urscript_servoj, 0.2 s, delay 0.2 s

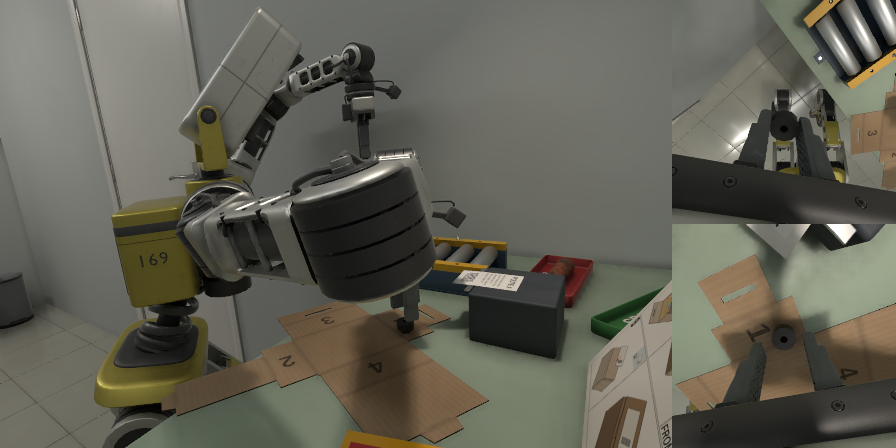R joints 115 70 -102 136 -76 92 -115, 301 -242 45, 0 0 -100, 1 -100 0, 39. L joints 148 25 -115 87 -39 98 40, 381 111 270, 0 0 -100, -24 -97 0, 26. Torso joints 240. Base. Camera 80 -738 301, 24 95 -21, 96 -26 -9
servoj([1.9988, 1.2216, -1.7825, 2.3686, -1.3348, 1.5989, -2.0155]) # right
rq_move(165) # right
servoj([2.5855, 0.4367, -2.0123, 1.5269, -0.6890, 1.7065, 0.7001]) # left
rq_move(195) # left
set_torso([0.240])
set_base([0.000, 0.000, 0.0000])

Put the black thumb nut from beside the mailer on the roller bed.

servoj([1.9402, 1.2269, -1.8131, 2.3818, -1.4109, 1.5530, -2.0118]) # right
rq_move(203) # left
set_base([0.000, 0.000, -0.0001])
